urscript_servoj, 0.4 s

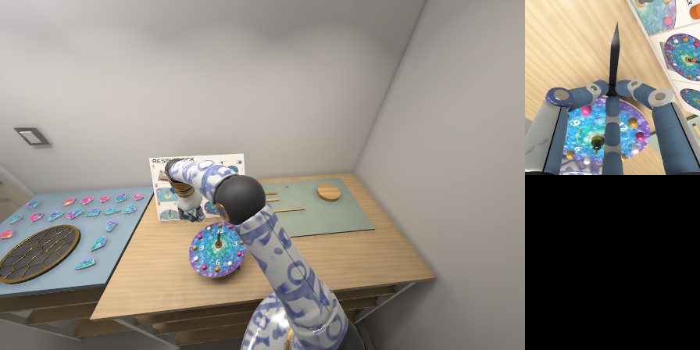R joints -38 43 3 70 -3 67 109, 495 369 108, 0 0 -100, 39 -92 0, 11, tips 0 -14 147, 11 6 147, -11 7 146. Torso joints 529. Base. Camera 25 143 704, 77 -8 -64, -10 -99 0
servoj([-0.6690, 0.7507, 0.0593, 1.2159, -0.0447, 1.1711, 1.9025])
rq_move(236)
set_thumb([0.000, -0.014, 0.147])
set_index([0.011, 0.006, 0.147])
set_middle([-0.011, 0.007, 0.146])
set_torso([0.529])
set_base([0.000, 0.000, 0.0000])

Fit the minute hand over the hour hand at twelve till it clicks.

servoj([-0.7132, 0.5708, -0.0124, 1.4996, 0.0009, 1.0670, 2.1865])
rq_move(255)
set_thumb([0.000, -0.009, 0.145])
set_index([0.006, 0.003, 0.144])
set_middle([-0.006, 0.003, 0.144])
